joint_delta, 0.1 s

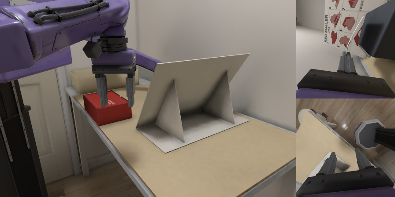R joints 65 47 114 124 31 131 113, 402 -138 955, 0 0 -100, -100 -3 0, 58. L joints 41 60 119 58 160 69 136, 619 379 898, 62 -78 -7, -4 5 -100, 0. Torso joints 754. Base. Camera 547 -584 1112, -14 94 -31, 99 14 -2

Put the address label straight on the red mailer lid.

R500500500500500500500500 L500501500500500501499502 B500500500
